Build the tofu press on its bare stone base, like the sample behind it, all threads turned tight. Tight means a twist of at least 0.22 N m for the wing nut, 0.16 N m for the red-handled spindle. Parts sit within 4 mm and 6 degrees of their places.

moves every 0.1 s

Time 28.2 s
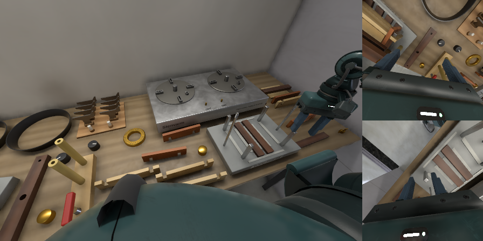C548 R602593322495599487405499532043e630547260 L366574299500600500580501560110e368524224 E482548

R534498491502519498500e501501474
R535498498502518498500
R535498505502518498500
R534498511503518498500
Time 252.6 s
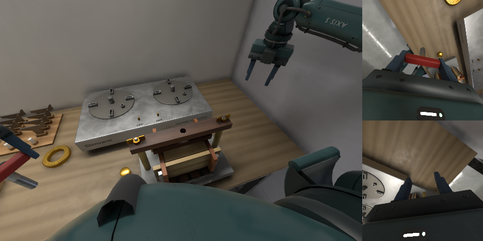C548 R570573365500600501585501448058e613527303 L422568277499600499541501591079e369522225 E482548

L550484523500514499500
L551485523500514499500e525470553
L550485523501514499500e529472549
L550484523501514500500e533476548
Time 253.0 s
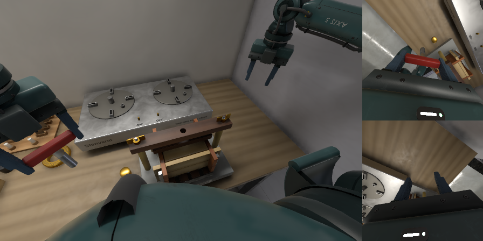C548 R570573365500600500585501448058e613527303 L443562287499600499559501581079e379509248 E482548

L550484523500514499500e536480545
L550485522500514499500e539483541
L550484522501514499500e541486537
L550484522501514500500e543488534
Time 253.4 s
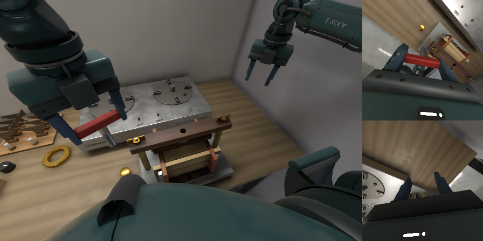C548 R570573365500600501585501448058e613527303 L464555296499600500575501566079e396501266 E482548

L550485522500514500500e545490531
L550485522500514499500e547493527
L549487522501514499500e547496524
L548490522501514500500e548498521
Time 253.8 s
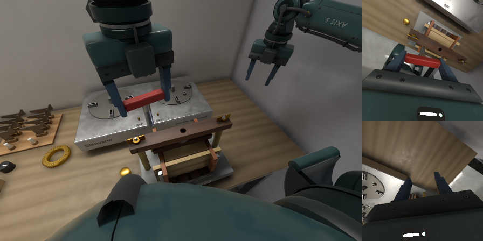C548 R570573365500600500585500448058e613527303 L486549305499600500587501549079e416498279 E482548

L544502520501514500500e544504519
L536517516500512500500e534511517
L523530511500509499500e520516514
L511536507501506499500e508517511
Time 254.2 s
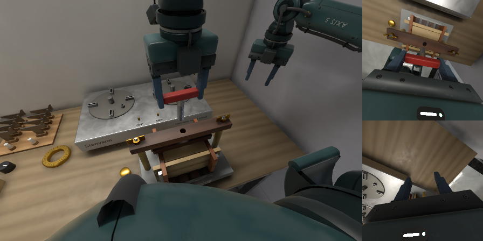C548 R569573365500600501585501448058e612527303 L501555312499600500594501533079e431502286 E482548

L503531502e501513507
L500520500500501500500
L500510500
hold
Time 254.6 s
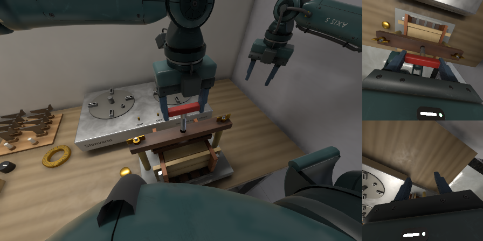C548 R570573365500600501585501448058e613527303 L502565312499600500595501530079e431506288 E482548

hold
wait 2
L499500500
hold
hold
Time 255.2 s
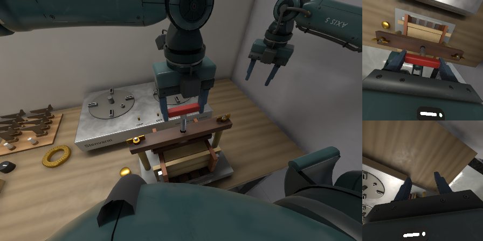C548 R570573365500600500585501448058e613527303 L502565312499600500595501531079e431506288 E482548

hold
L500500500499500499500
L500501499497500498500
L500502499
L500504499
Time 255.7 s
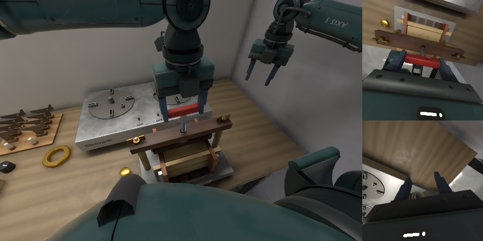C548 R570573365500600500585501448058e613527303 L502565312501600497595500531079e430507289 E482548

L500505500
L500504500
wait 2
L500500500
L500497500
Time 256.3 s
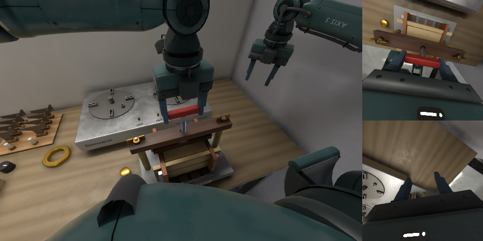C548 R570573365500600501585501448058e613527303 L502566312501600497595500531079e430508289 E482548

L500495500
L500494500
L500496500
hold
